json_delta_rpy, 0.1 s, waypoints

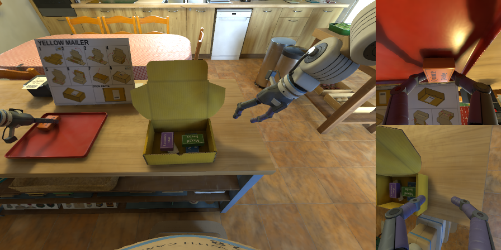R 437 -193 145, 24 34 -91, 4 -94 -34, 53, tips 0 -35 146, 0 34 147. L 532 622 24, 63 -3 -78, 4 100 0, 43, tips 0 31 145, 0 -29 145. Base. Head 0 48. Camera 103 2 482, 67 0 -75, 0 -100 0

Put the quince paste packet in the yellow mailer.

{"right": {"position": {"x": -0.1, "y": 0.0, "z": 0.1}, "rotation": {"roll": -0.5, "pitch": -0.4, "yaw": -0.1}, "grip": 0.41, "thumb": {"thumb_x": 0.0, "thumb_y": 0.1, "thumb_z": 0.1}, "index": {"index_x": 0.0, "index_y": 0.3, "index_z": 0.0}}, "left": {"position": {"x": 0.4, "y": -5.3, "z": 44.1}, "rotation": {"roll": 0.0, "pitch": -0.2, "yaw": -0.5}, "grip": 0.22, "thumb": {"thumb_x": 0.0, "thumb_y": -18.5, "thumb_z": -5.0}, "index": {"index_x": 0.0, "index_y": 26.3, "index_z": -7.8}}, "base": {"forward": 0.4, "left": 0.3, "turn_left": 0.1}, "head": {"pan": -0.2, "tilt": -0.4}}
